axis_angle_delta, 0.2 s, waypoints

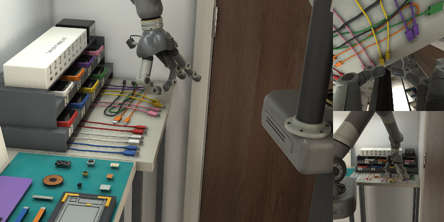R 409 369 891, -13 -17 -98, 63 -78 5, 14, tips 0 -20 158, 30 122 159, 0 17 160, -30 119 162. Base. Camera -944 607 1415, 90 -17 -39, -17 -99 4

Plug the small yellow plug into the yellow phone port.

position: 1.3 1.0 -1.0; rotation: 0.13 -0.23 0.96 0.6; gripper: 1.3; thumb: 0.0 -0.1 -0.1; index: 0.0 0.3 -0.3; middle: 0.0 0.0 0.0; ring: 0.0 0.6 -0.6
base: 0.0 0.0 0.0
